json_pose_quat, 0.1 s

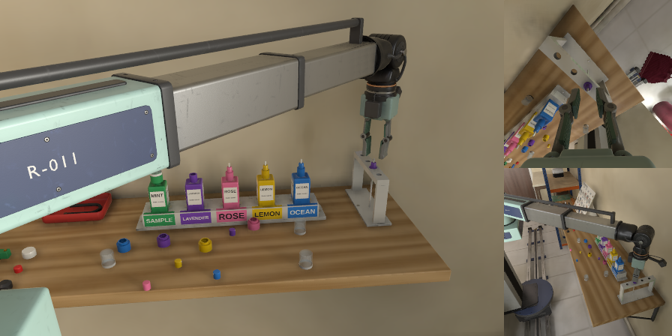R 700 -658 163, 0 0 -100, -64 -77 0, 28. Camera -198 -315 530, 91 -5 -40, -7 -100 -3
{"arm": {"position": [0.700, -0.658, 0.163], "rotation": [0.000, 0.939, -0.343, 0.001], "gripper": 0.028}}

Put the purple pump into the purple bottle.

{"arm": {"position": [0.700, -0.658, 0.139], "rotation": [0.000, 0.940, -0.342, 0.000]}}
